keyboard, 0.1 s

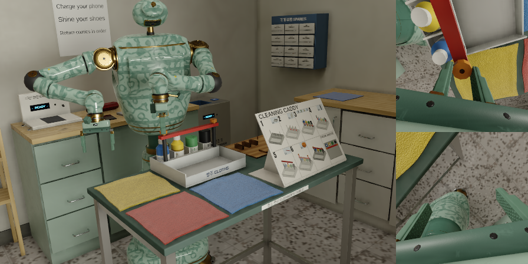R -455 496 1548, 2 99 -16, -100 0 -9, 110. L -165 413 1502, 0 100 0, 12 0 -99, 30. Base. Camera 610, -1 27 96, 100 5 0

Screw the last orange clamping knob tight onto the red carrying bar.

L> z17
